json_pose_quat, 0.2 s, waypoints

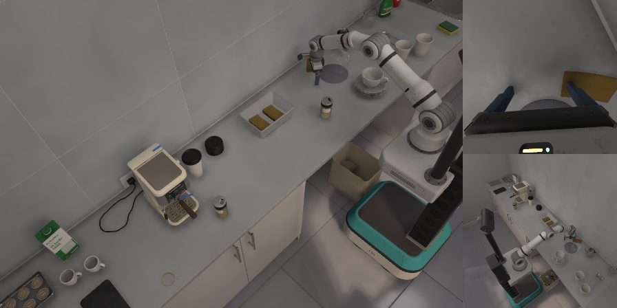R 759 -45 14, 1 0 -100, 81 -59 1, 110. Base. Camera -269 1291 1534, 50 -34 -80, -66 -74 -11
{"arm": {"position": [0.759, -0.045, 0.014], "rotation": [0.004, 0.892, 0.451, 0.002], "gripper": 0.110}, "base": [0.000, 0.000, 0.000]}

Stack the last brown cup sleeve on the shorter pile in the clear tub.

{"arm": {"position": [0.748, -0.009, 0.012], "rotation": [-0.003, 0.888, 0.460, -0.004]}}
